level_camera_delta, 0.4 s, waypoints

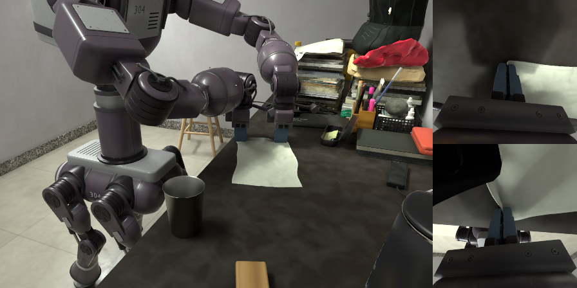R 77 409 970, 0 100 1, -9 1 -100, 2. L 205 409 960, 0 100 -1, -6 -1 -100, 2. Camera 1172, 0 41 91, 100 0 0

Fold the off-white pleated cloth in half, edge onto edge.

R501469504500500500498 L502468504501500500498
